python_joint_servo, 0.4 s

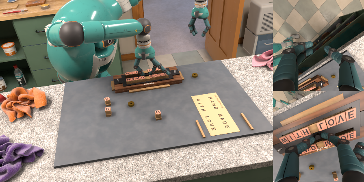R joints 131 57 -95 106 109 -76 46, 474 -84 920, 0 2 -100, 89 45 0, 60, tips 0 -19 146, 12 14 148, -12 103 129. L joints 127 83 -94 93 -72 88 34, 534 327 965, 1 0 -100, 100 -2 1, 30, tips 0 24 146, 12 -23 147, -12 -23 147. Torso joints 391. Base. Camera 1116 -920 1605, -52 61 -60, 80 60 -9
right.servo_j([2.290, 1.000, -1.661, 1.853, 1.900, -1.329, 0.796])
right.gripper.move(0.060)
right.move_thumb(0.000, -0.019, 0.146)
right.move_index(0.012, 0.014, 0.148)
right.move_middle(-0.012, 0.103, 0.129)
left.servo_j([2.218, 1.455, -1.643, 1.629, -1.256, 1.528, 0.597])
left.gripper.move(0.030)
left.move_thumb(0.000, 0.024, 0.146)
left.move_index(0.012, -0.023, 0.147)
left.move_middle(-0.012, -0.023, 0.147)
torso.move(0.391)
base.move(0.000, 0.000, 0.000)

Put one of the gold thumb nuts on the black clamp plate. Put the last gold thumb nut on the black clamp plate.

right.gripper.move(0.062)
right.move_thumb(0.000, -0.018, 0.145)
right.move_index(0.012, 0.017, 0.147)
right.move_middle(-0.012, 0.105, 0.127)
left.gripper.move(0.031)
left.move_middle(-0.012, -0.022, 0.147)
